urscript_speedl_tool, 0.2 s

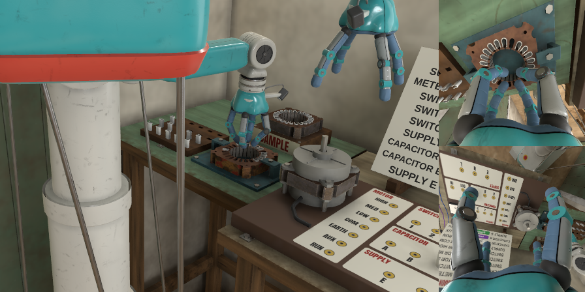R 231 212 780, 0 100 0, -28 0 96, 126, tips 0 -73 123, 72 0 123, 0 72 123, -72 0 123. L 88 460 1101, -2 100 2, 95 2 -30, 22, tips 0 19 122, 17 0 123, 0 -17 122, -16 0 124. Base. Camera 534, 2 40 92, 100 -6 0

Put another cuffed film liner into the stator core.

speedl(in_tool([0.000, 0.000, 0.000, 0.00, 0.00, 0.00]), a=5) # right
rq_move(0) # right
set_thumb([0.000, 0.000, 0.000]) # right
set_index([0.000, 0.000, 0.000]) # right
set_middle([0.000, 0.000, 0.000]) # right
set_ring([0.000, 0.000, 0.000]) # right
speedl(in_tool([0.147, -0.216, 0.008, 0.16, 0.09, 0.44]), a=5) # left
rq_move(201) # left
set_thumb([0.000, -0.005, 0.003]) # left
set_index([-0.006, 0.000, 0.002]) # left
set_middle([0.000, 0.008, 0.001]) # left
set_ring([0.000, 0.000, 0.000]) # left
set_base([0.000, 0.000, 0.00])
